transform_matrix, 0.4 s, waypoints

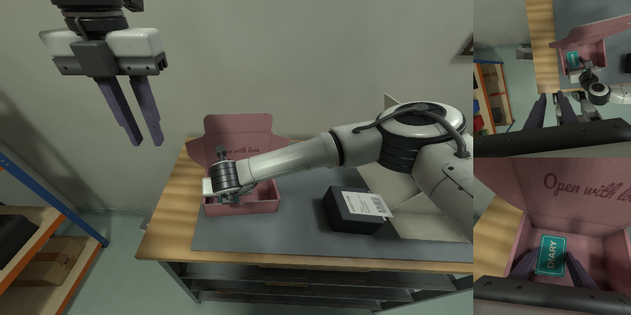R 512 29 34, 50 3 -87, 7 -100 1, 69. L 421 170 331, 0 0 -100, 0 -100 0, 30. Base. Head 0 42. Camera 154 0 521, 74 0 -67, 0 -100 0
right matrix: 0.866 0.069 0.496 0.512 0.063 -0.998 0.030 0.029 0.497 0.005 -0.868 0.034; gripper: 0.069
left matrix: 1.000 0.001 0.003 0.421 0.001 -1.000 0.005 0.170 0.003 -0.005 -1.000 0.331; gripper: 0.030
base: 0.000 0.000 0.000
head: -0.001 0.734

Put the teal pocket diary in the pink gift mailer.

right matrix: 0.866 0.066 0.495 0.511 0.058 -0.998 0.031 0.028 0.496 0.002 -0.868 0.031; gripper: 0.062
left matrix: 1.000 0.001 0.003 0.421 0.001 -1.000 0.004 0.170 0.003 -0.004 -1.000 0.330
head: -0.008 0.728
